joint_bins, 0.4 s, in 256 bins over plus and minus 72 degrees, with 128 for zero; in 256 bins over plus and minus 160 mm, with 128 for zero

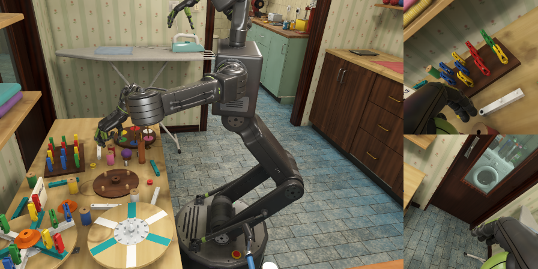R joints 46 111 2 115 114 -91 24, 288 -401 1205, 0 0 -100, 100 0 0, 96, tips 15 -12 123, 21 106 124, 4 106 125, -13 107 122, -28 104 102. L joints 87 45 -103 116 45 -86 106, 483 197 850, 0 0 -100, -88 -47 0, 41, tips 15 -19 124, 23 -75 125, 6 -75 126, -10 -40 66, -21 -39 59. Torso joints 372. Base. Camera 99 1139 1437, 3 -87 -49, -100 -6 5

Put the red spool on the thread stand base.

128 128 128 128 128 128 128 255 128 128 128 128 128 128 128 128 128 128 128 128 128 128 128 123 127 126 125 123 131 130 51 128 120 128 128 134 128 128 135 128 128 128 128 128 128 128 129 128 128 128
